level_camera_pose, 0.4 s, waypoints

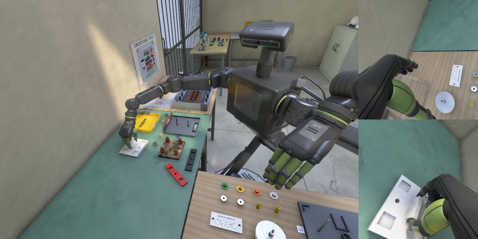R -319 646 709, -1 100 0, -32 0 -95, 28, tips 15 18 124, 15 78 125, 6 44 72, -10 40 64, -21 39 57. L 239 365 279, 0 100 0, 90 0 44, 96, tips 15 12 123, 21 -106 124, 4 -106 125, -13 -107 122, -28 -104 102. Base. Camera 1537, -5 58 81, 100 8 0
R420662427499600500468500405028t500500500i500500500m500500500r500500500l500500500 L560591320500600500590500544096t500500500i500500500m500500500r500500500l500500500 B500500500

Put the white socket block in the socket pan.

R420654427499600500468500405013t502524495i503477495m500500495r500500496l501500497
